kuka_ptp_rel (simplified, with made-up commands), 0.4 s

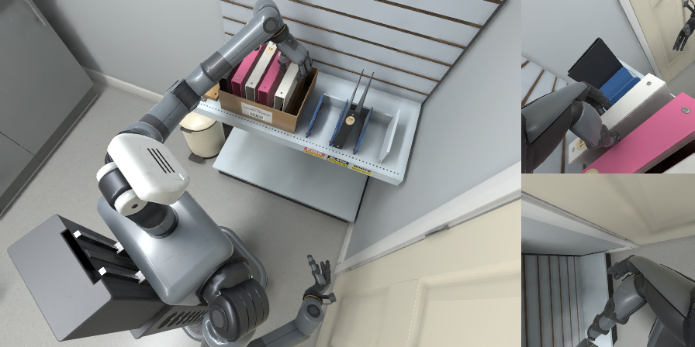R joints -41 13 9 96 -92 40 -140, 351 -281 608, 60 78 -17, 38 -47 -80, 96, tips 17 -13 122, 29 106 123, 6 107 125, -18 107 121. L joints 54 39 -13 79 74 -93 -41, 674 217 953, 8 3 -100, -36 93 0, 40, tips 16 -19 124, 26 -75 124, 6 -75 124, -15 -76 121. Torso joints 545. Base. Camera 89 -254 1752, 28 30 -91, 73 -68 0

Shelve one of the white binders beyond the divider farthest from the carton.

R: PTP_REL {A1 0.02, A2 0.00, A3 0.03, A4 -0.05, A5 0.06, A6 0.04, A7 -0.05}
L: PTP_REL {A1 0.01, A2 -0.01, A3 -0.03, A4 0.05, A5 -0.02, A6 0.00, A7 0.06}
L: GRIP(30.8)
L: SET_thumb({thumb_x 1.1, thumb_y -5.4, thumb_z -0.6})
L: SET_index({index_x -0.6, index_y 6.3, index_z 0.0})
L: SET_middle({middle_x 0.0, middle_y 4.7, middle_z 0.1})
L: SET_ring({ring_x 0.5, ring_y 6.1, ring_z 0.0})
